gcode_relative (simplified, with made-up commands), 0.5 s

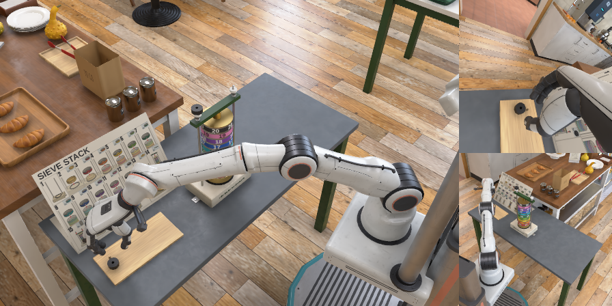R 727 543 99, -1 -1 -100, 76 65 -1, 44, tips 21 34 176, 33 99 177, 9 99 178, -14 57 94, -30 55 85. Base. Camera 7 1006 1303, 38 -59 -72, -84 -54 0

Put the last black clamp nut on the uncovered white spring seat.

G91 G1 X-0.8 Y11.3 Z-26.3 A-0.2 B0.0 C2.9 S43.9
